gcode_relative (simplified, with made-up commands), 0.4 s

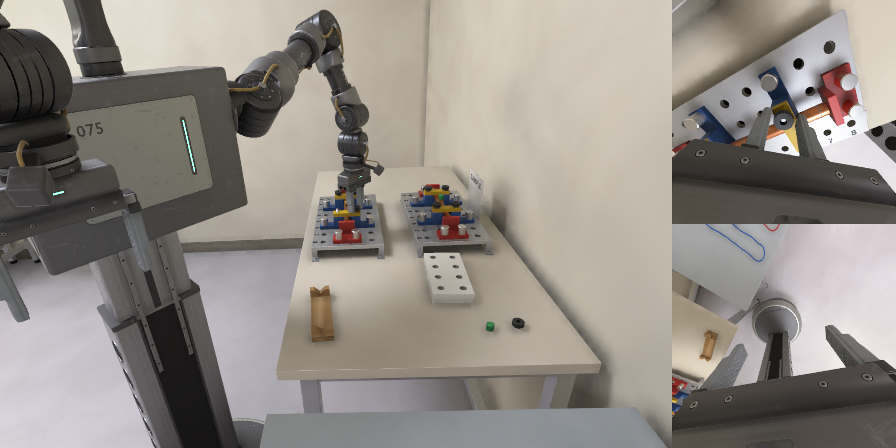R 352 -159 389, 0 0 -100, 0 -100 0, 110. L 0 633 111, 0 0 -100, 6 -100 0, 34. Camera 801 -205 611, -66 61 -43, 70 71 -6

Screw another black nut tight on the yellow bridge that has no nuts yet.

T2 G91 G1 X0.5 Y0.0 Z0.6 A-0.1 B-0.1 C50.1 S34.4
